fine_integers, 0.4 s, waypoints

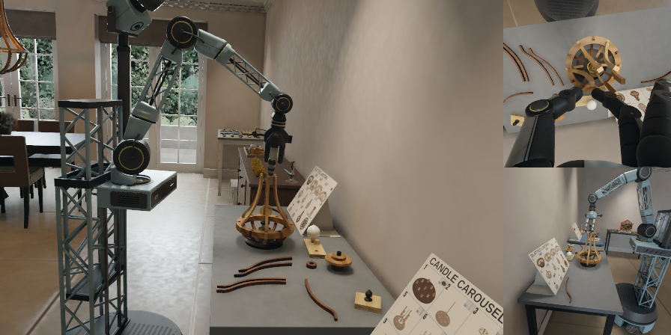R 599 158 348, -9 6 -99, 1 100 6, 15, tips 0 -20 176, 30 118 163, 0 18 178, -30 121 160. Base. Camera 655 -1475 674, -8 98 -20, 99 10 5
59906,15786,34777,-105,-30535,-905,1465,0,-1996,17583,3034,11790,16299,0,1799,17842,-3034,12062,16032,0,0,0

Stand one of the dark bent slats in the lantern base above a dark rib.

62687,9406,35500,-8429,-29600,-1129,1467,0,-2034,17581,3034,12394,15813,0,1864,17839,-3034,12435,15694,-2,1,2
